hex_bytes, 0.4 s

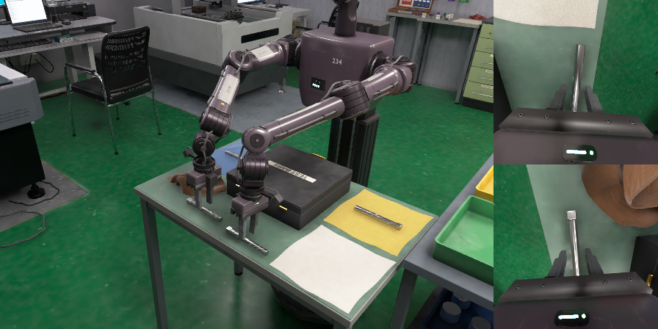R -130 759 1122, -3 100 -4, 68 5 73, 36. L 10 758 968, -7 99 -8, -68 -10 -73, 36. Base. Camera 797, 1 48 88, 100 -1 0

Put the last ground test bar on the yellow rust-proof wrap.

7F27EB8C0800800800ACA7FB8048B7800800800ACD800800800
